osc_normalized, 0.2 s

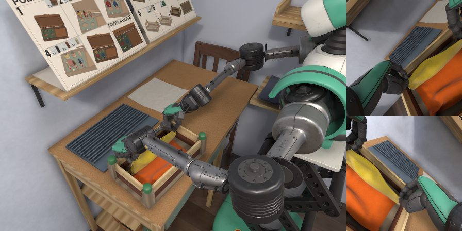R 450 230 915, 0 0 -100, 100 7 0, 0, tips 18 38 123, 23 51 124, 7 45 125, -10 43 56, -22 42 51. L 470 445 919, 0 1 -100, -98 22 0, 0, tips 20 -47 122, 23 -61 124, 5 -45 123, -10 -43 56, -22 -41 51. Base. Camera 35 800 1585, 44 -62 -65, -81 -58 0

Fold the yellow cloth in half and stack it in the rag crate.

[-0.075, 0.006, -0.050, 0.006, -0.017, 0.000, 1.00, 0.000, 0.000, 0.000, 0.000, 0.000, 0.000, 0.000, 0.000, 0.000, 0.000, 0.000, 0.000, 0.000, 0.000, 0.000, -0.071, 0.003, -0.054, 0.006, -0.018, 0.001, 1.00, 0.000, 0.000, 0.000, 0.000, 0.000, 0.000, 0.000, 0.000, 0.000, 0.000, 0.000, 0.000, 0.000, 0.000, 0.000, 0.000, 0.000, 0.000]
